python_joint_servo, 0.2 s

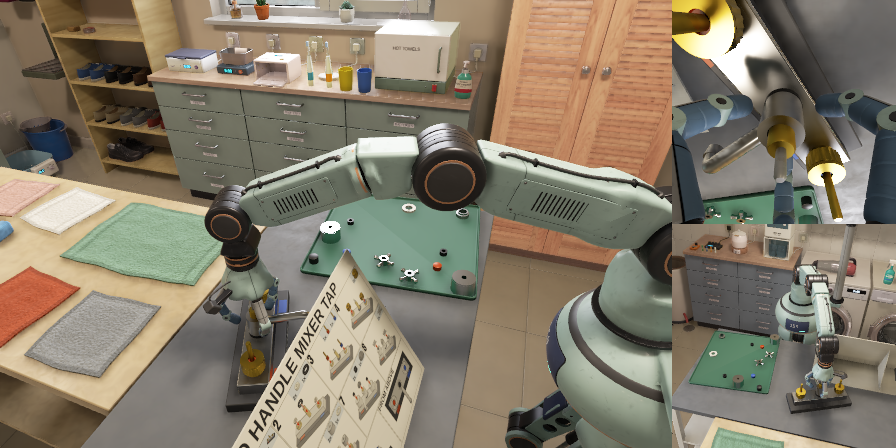R joints -17 61 45 -1 70 57, 652 198 84, -1 1 -100, 77 -64 -1, 60, tips 0 -38 140, 33 19 140, -33 19 140. Torso joints 312. Base. Camera 262 685 738, 32 -75 -59, -93 -36 -5
arm.servo_j([-0.289, 1.063, 0.781, -0.015, 1.223, 0.990])
arm.gripper.move(0.060)
arm.move_thumb(0.000, -0.038, 0.140)
arm.move_index(0.033, 0.019, 0.140)
arm.move_middle(-0.033, 0.019, 0.140)
torso.move(0.312)
base.move(0.000, 0.000, 0.000)

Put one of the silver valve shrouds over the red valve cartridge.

arm.servo_j([-0.289, 1.043, 0.774, -0.015, 1.250, 0.991])
arm.move_middle(-0.033, 0.020, 0.140)
